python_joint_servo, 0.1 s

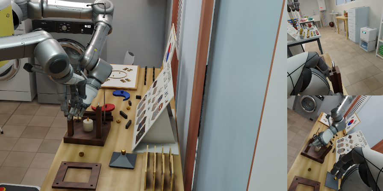R joints 35 96 -29 125 121 -59 -40, 482 -353 301, 1 0 -100, 27 96 1, 45, tips 14 20 134, 26 81 135, 7 81 135, -11 43 71. L joints 82 36 -98 114 116 -26 -14, 403 -67 116, -45 -6 -89, -1 100 -6, 9, tips 16 -34 133, 17 -68 136, 7 -49 67, -11 -47 60. Torso joints 760. Base. Camera 775 -1409 842, -5 91 -41, 100 8 4
right.servo_j([0.612, 1.670, -0.501, 2.173, 2.120, -1.030, -0.690])
right.gripper.move(0.045)
right.move_thumb(0.014, 0.020, 0.134)
right.move_index(0.026, 0.081, 0.135)
right.move_middle(0.007, 0.081, 0.135)
right.move_ring(-0.011, 0.043, 0.071)
left.servo_j([1.431, 0.636, -1.718, 1.994, 2.018, -0.452, -0.244])
left.gripper.move(0.009)
left.move_thumb(0.016, -0.034, 0.133)
left.move_index(0.017, -0.068, 0.136)
left.move_middle(0.007, -0.049, 0.067)
left.move_ring(-0.011, -0.047, 0.060)
torso.move(0.760)
base.move(0.000, 0.000, 0.000)

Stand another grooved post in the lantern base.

right.gripper.move(0.046)
right.move_thumb(0.013, 0.020, 0.134)
left.servo_j([1.427, 0.649, -1.678, 1.977, 2.048, -0.498, -0.266])
left.gripper.move(0.019)
left.move_thumb(0.015, -0.026, 0.133)
left.move_index(0.016, -0.076, 0.135)
left.move_middle(0.007, -0.048, 0.072)
left.move_ring(-0.011, -0.046, 0.066)
